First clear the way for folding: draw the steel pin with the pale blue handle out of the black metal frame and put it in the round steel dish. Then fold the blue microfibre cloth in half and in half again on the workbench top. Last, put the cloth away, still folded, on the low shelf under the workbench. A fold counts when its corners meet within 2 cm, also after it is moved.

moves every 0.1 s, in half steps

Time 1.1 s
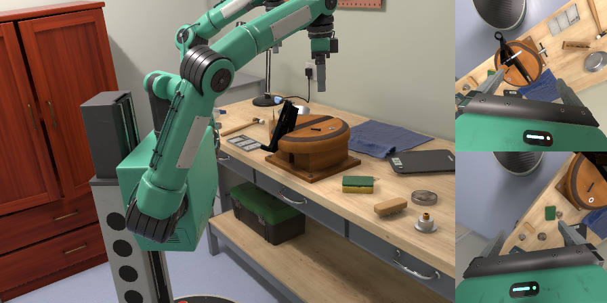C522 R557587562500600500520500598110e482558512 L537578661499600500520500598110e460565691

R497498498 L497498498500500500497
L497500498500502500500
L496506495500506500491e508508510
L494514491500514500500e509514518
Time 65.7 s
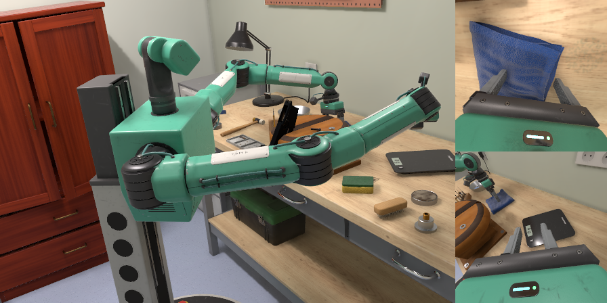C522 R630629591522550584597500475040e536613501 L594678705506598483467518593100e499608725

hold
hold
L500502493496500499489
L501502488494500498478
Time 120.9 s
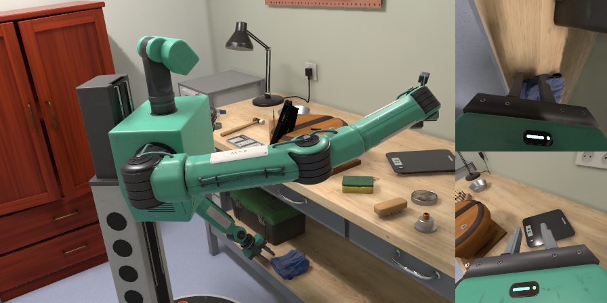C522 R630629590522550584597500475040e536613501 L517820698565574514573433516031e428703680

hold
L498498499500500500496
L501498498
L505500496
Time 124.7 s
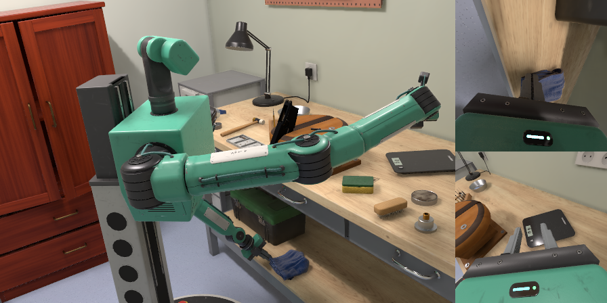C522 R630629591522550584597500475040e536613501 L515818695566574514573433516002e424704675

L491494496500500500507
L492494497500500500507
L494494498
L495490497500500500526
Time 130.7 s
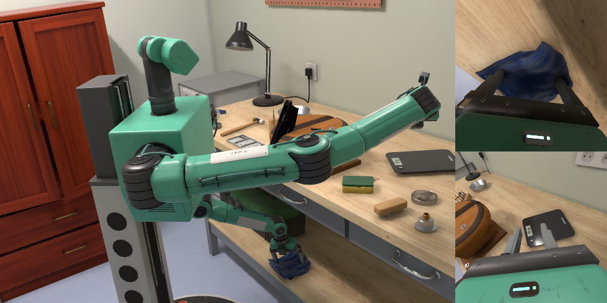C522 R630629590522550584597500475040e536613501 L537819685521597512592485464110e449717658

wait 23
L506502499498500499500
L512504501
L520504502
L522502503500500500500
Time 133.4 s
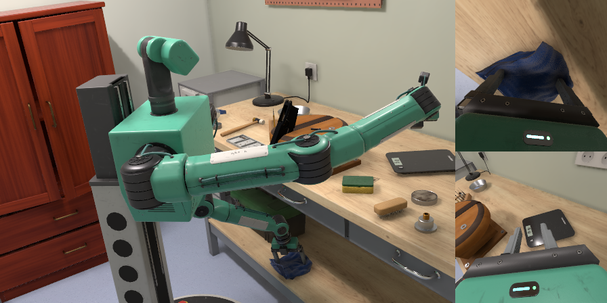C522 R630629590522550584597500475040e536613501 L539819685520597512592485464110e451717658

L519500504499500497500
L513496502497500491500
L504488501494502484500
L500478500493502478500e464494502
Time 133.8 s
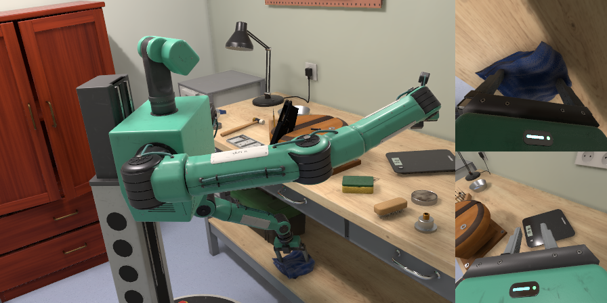C522 R630629591522550584597500475040e536613501 L542818686525596510591481463110e451717659

L498466499494502481500e460494502
L496458499494500484496
L489460502496496485500
L479468502493492485496
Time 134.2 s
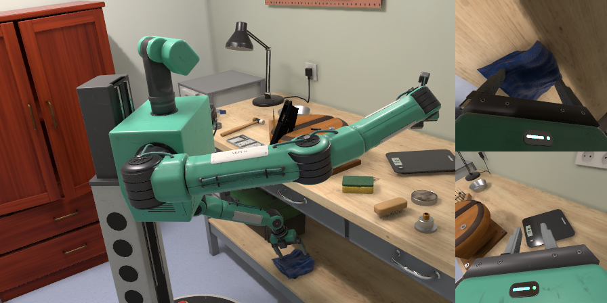C522 R630629590522550584597500475040e536613501 L541810686536593507588468465106e442716660

L463480504491484482500
L449490506489478478496
L441496508489474478500e439486475
L442496511489474478496e444486476
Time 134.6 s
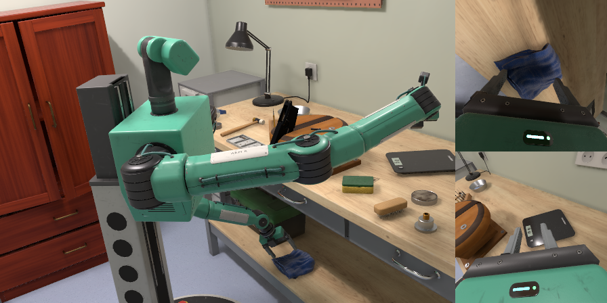C522 R630629591522550584597500475040e536613501 L531807688548587506587453481098e429713657

L441498508489474478500
L444498507487472477496
L451504505487472477500
L459510503490474479496
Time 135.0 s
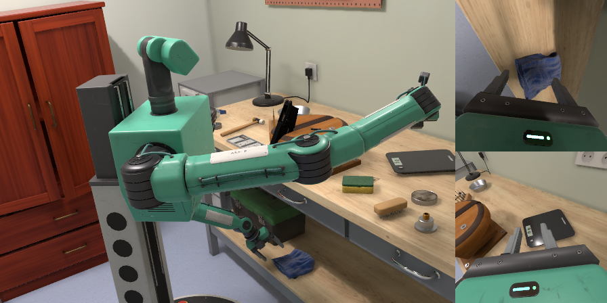C522 R630629590522550584597500475040e536613502 L520808689561579509579439504090e418708655

L473514501494480484500
L483512500496484488496
L490506500
L496502499499498497496
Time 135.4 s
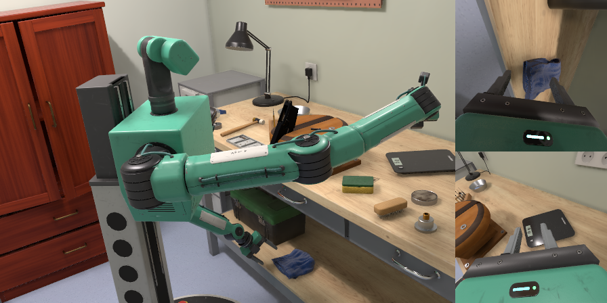C522 R630629590522550584597500475040e536613502 L515811690566573515572432515082e415706658

hold
L500498500500500500496
hold
L498498499500500500496
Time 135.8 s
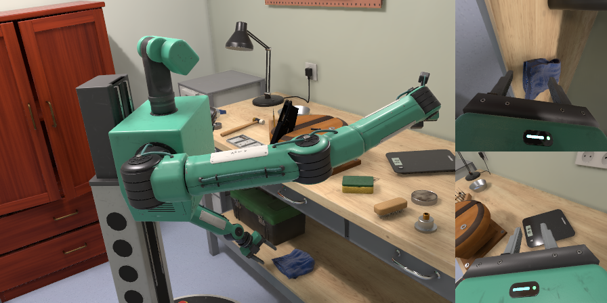C522 R630629590522550584597500475040e536613502 L515811690567573515572432515074e415706659

hold
L500498500500500500496
hold
L500498500500500500496
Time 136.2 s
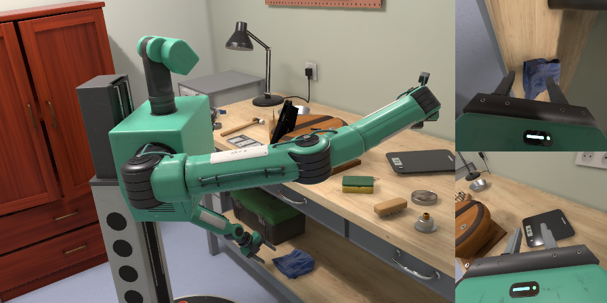C522 R630629590522550584597500475040e536613502 L515811690566573514572432515066e415706659

L498498499
L501498498500502500496
L506500502498504506500e511514474
L508502506497506515496
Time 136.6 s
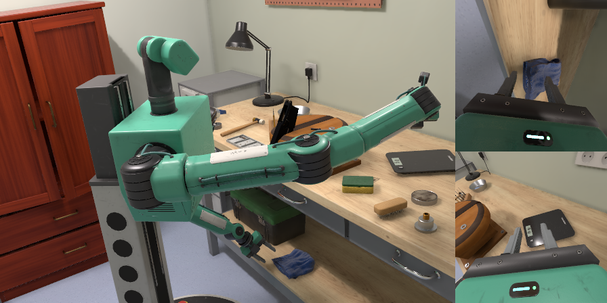C522 R630629591522550584597500475040e536613502 L516811690565575513573433515058e416707657

L512502508497508525500
L513504514496510531496
L513506514495512533500
L511508515496512531496
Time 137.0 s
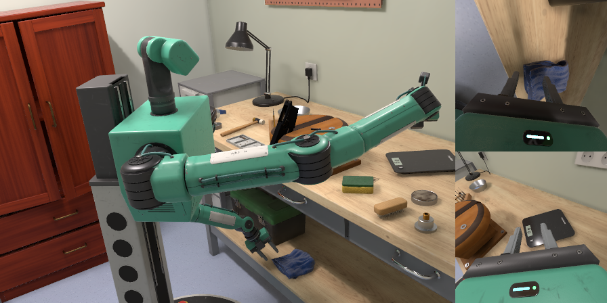C522 R630629590522550584597500475040e536613502 L519812692549587506586450511050e424712653

L509514511497508525500
L508520506499506516496e541510511
L503528502
L500532500501500503496
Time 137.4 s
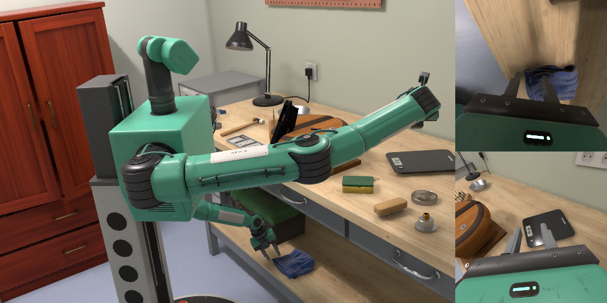C522 R630629590522550584597500475040e536613501 L520817694538593503592462507042e432714656

L498528499
L500522500500500500496
L499518502
L500514500500500500496
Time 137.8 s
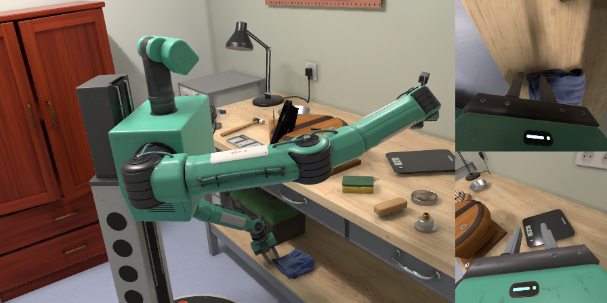C522 R630629590522550584597500475040e536613501 L520821694537593503593463507034e435714657

L500516500
L503514499501500498496
hold
L506514499501500496496
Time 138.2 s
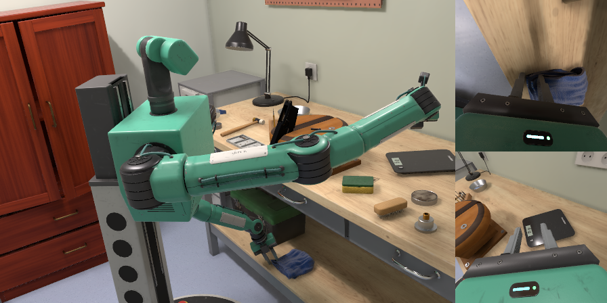C522 R630629590522550584597500475040e536613502 L519822694536593503593464507026e435714657

hold
L507512500499500497496
hold
L508510498501500496496
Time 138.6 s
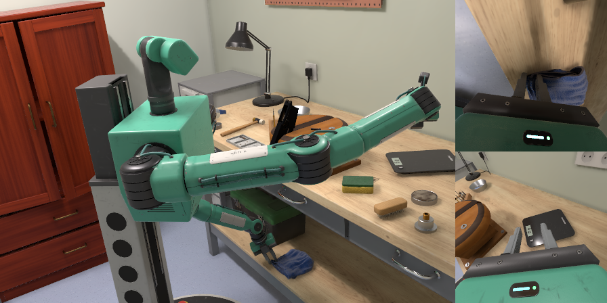C522 R630629590522550584597500475040e536613502 L519822694536593502593464507019e435714657

hold
L506510499501500498496
hold
L501508498500500500497
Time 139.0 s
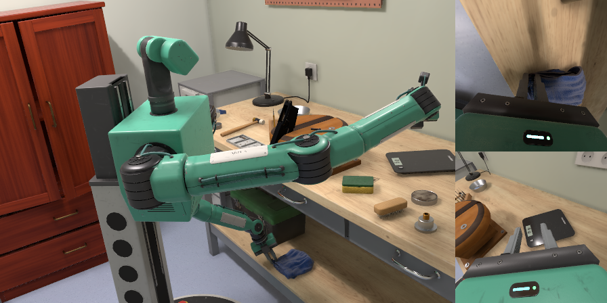C522 R630629590522550584597500475040e536613502 L520822694537593503592463507012e436715657

hold
L498510496500500500497
L498502496
L497494498
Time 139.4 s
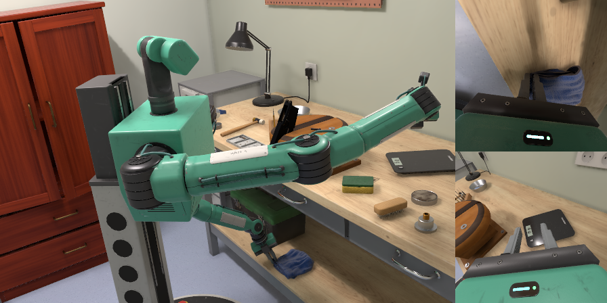C522 R630629590522550584597500475040e536613502 L521822694538592503592462507007e435714657

L497482498
L497470498500500500503e482498490
L495464497499500497500e477496487
L495464494501498491527
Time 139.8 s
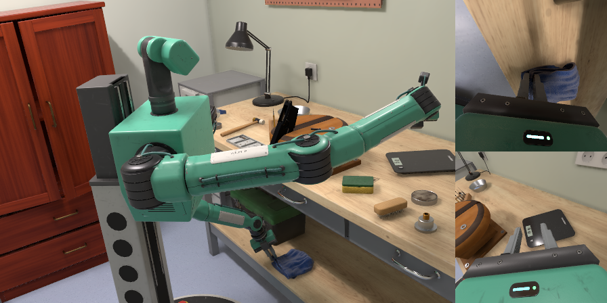C522 R630629591522550584597500475040e536613501 L520817694539592502592461508009e431714656

L491466492504494483500
L486470488503492478519
L488476489503492478500
L491482492502494482500
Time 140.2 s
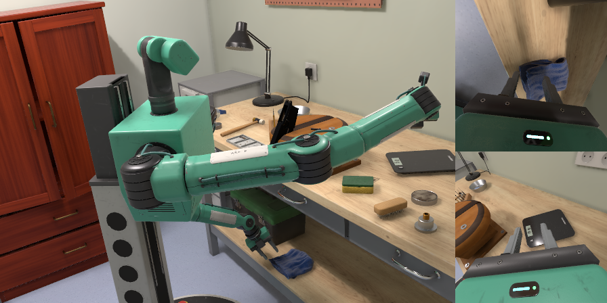C522 R630629590522550584597500475040e536613501 L518811692551586507585449511050e422711651

hold
L498496499
hold
hold
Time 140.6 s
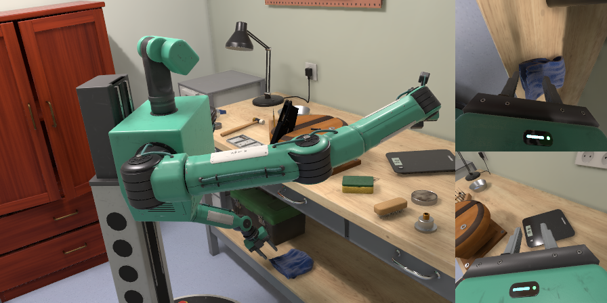C522 R630629590522550584597500475040e536613502 L517810691554584508583446512050e421711651

L497498498501498496500
L493500495500498493500
L490502490502496489500
L488504489503494485500
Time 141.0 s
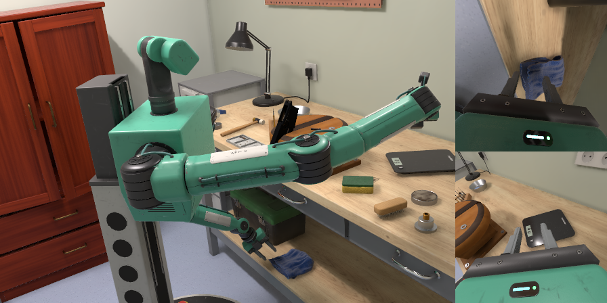C522 R630629591522550584597500475040e536613502 L516810690559580510579441513050e419710651

L486504488502494482500
L484502491504494483500
L487502494504494488500
L491502496500496493500
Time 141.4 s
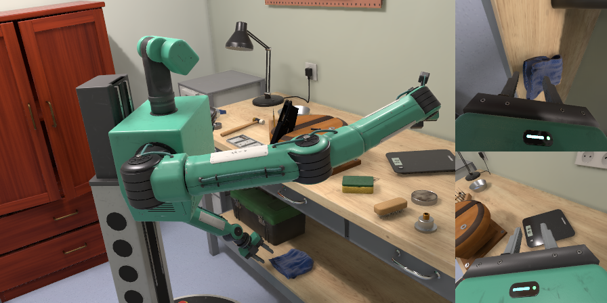C522 R630629590522550584597500475040e536613502 L513811688566574514572432515050e415707655

hold
L498498499501500498500
hold
hold
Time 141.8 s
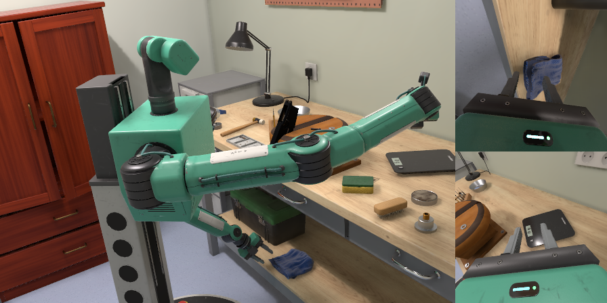C522 R630629590522550584597500475040e536613502 L513811688567573515571432515050e414706657

L504496501e504506488
L509492504e507508483
L519488508e512512482
L528486512e519514484
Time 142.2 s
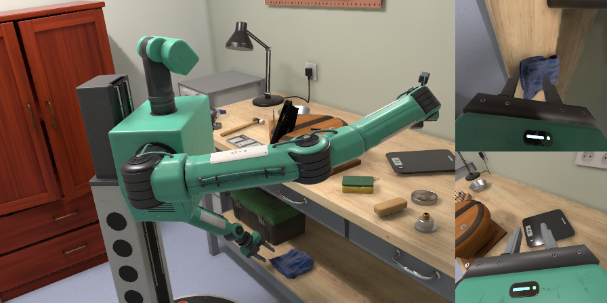C522 R630629590522550584597500475040e536613502 L516810689567573515571432515050e415707655

L534488514e525516485
L536490515e530516489
L535494512e531516494
L529500510e529514500
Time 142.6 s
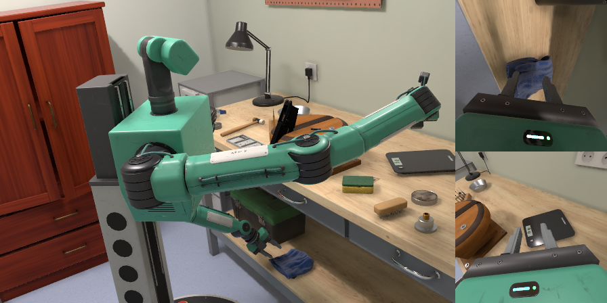C522 R630629590522550584597500475040e536613502 L524808692567573515571432515050e421710653

L523504509e523510506
L513508506e519506508
L505510503
L499510502
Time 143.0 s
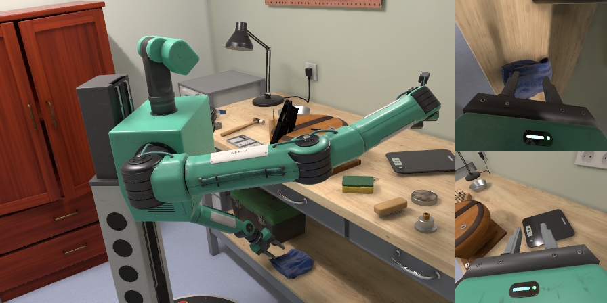C522 R630629590522550584597500475040e536613501 L526811694567573515571432515050e424712654

L496510499
L494510498
L494508501
L494508501
